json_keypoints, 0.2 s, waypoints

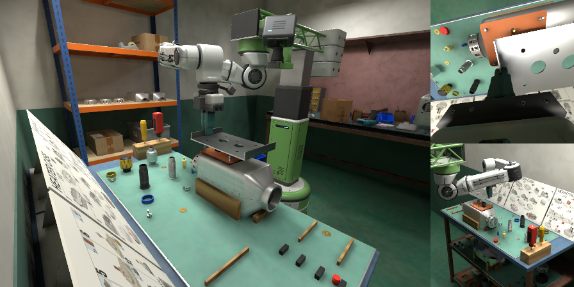R 712 130 238, 1 -1 -100, 0 100 -1, 3. Base. Camera 1144 631 407, -65 -70 -30, -74 68 2
{"arm": {"points": [711.7, 130.2, 358.1, 712.3, 118.2, 238.2, 712.3, 140.9, 238.1]}, "base": [0.0, 0.0, 0.000]}

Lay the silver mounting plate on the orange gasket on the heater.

{"arm": {"points": [666.5, 63.6, 346.8, 666.4, 53.5, 226.8, 666.6, 73.8, 226.9]}, "base": [0.0, 0.1, 0.000]}
